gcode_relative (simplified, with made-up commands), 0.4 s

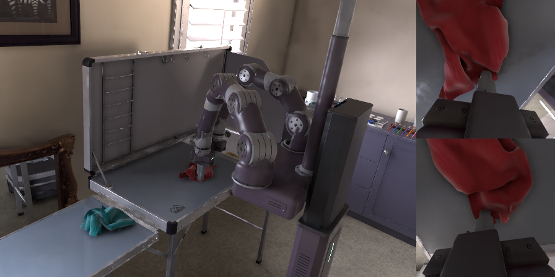R 465 -211 804, 1 5 -100, 100 8 1, 0. L 416 -50 803, -1 -6 -100, -98 -18 2, 0. Base. Camera -389 1166 1580, 51 -78 -37, -81 -58 11

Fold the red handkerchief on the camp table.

T1 G91 G1 X-6.4 Y-1.7 Z0.0 A0.0 B0.0 C0.0 S0.3
T2 G91 G1 X-2.0 Y24.3 Z-0.5 A0.0 B0.0 C0.0 S0.3
